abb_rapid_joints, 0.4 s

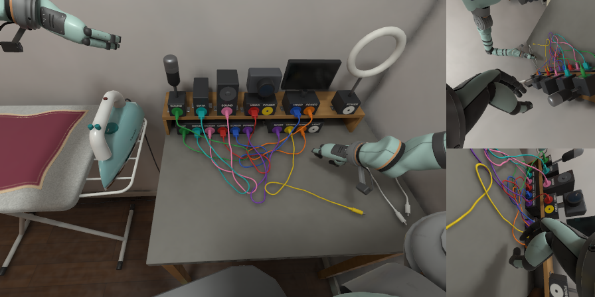R joints 66 106 -112 119 -19 -20 89, 371 -465 75, 23 -33 -91, 83 56 0, 10, tips 14 24 90, 15 56 91, 5 37 62. L joints 84 32 -32 46 148 -100 -101, 638 46 380, 53 -66 -53, 78 63 0, 20, tips 13 -23 105, 18 -55 105, 4 -56 105. Torso joints 266. Base. Head -19 46. Camera 122 -27 606, 57 -22 -79, -32 -95 3
T_ROB_R: MoveAbsJ [66.0,105.6,-111.6,119.5,-18.6,-20.0,89.4], vmax, fine, tool0;
T_ROB_R: g_MoveTo 10.1;
T_ROB_R: Set_thumb [14.1,23.6,90.2];
T_ROB_R: Set_index [14.7,55.6,91.5];
T_ROB_R: Set_middle [4.9,36.9,62.5];
T_ROB_L: MoveAbsJ [84.0,32.0,-32.4,46.3,147.6,-100.1,-101.4], vmax, fine, tool0;
T_ROB_L: g_MoveTo 20.1;
T_ROB_L: Set_thumb [12.9,-23.0,104.7];
T_ROB_L: Set_index [17.7,-55.5,105.3];
T_ROB_L: Set_middle [3.6,-55.8,105.4];
Set_torso [265.9];
Set_base [0.0,0.0,0.0];
Set_head [-19.0,46.5];

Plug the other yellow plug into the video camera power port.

T_ROB_R: MoveAbsJ [62.0,110.3,-115.4,134.5,0.7,-53.4,102.8], vmax, fine, tool0;
T_ROB_R: g_MoveTo 9.8;
T_ROB_R: Set_thumb [14.2,23.6,90.2];
T_ROB_R: Set_index [14.3,55.6,91.8];
T_ROB_R: Set_middle [4.9,36.9,62.4];
T_ROB_L: MoveAbsJ [84.1,31.9,-32.4,45.9,147.6,-100.2,-101.5], vmax, fine, tool0;
T_ROB_L: g_MoveTo 20.3;
T_ROB_L: Set_thumb [12.8,-22.7,104.8];
T_ROB_L: Set_index [17.7,-55.5,105.5];
